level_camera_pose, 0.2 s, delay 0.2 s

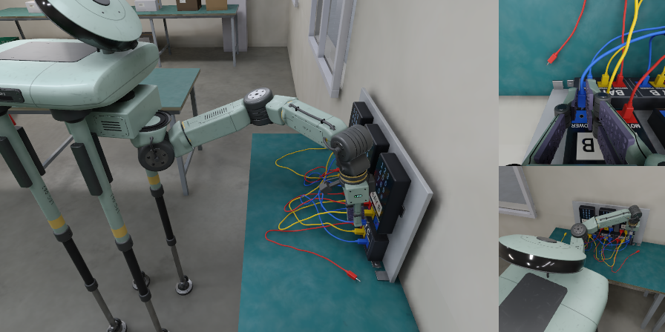R 279 620 595, 23 97 -1, 5 0 100, 11. Base. Camera 777, -1 59 81, 100 2 0
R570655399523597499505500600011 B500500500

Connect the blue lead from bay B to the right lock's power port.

R574655398520598499503500600000
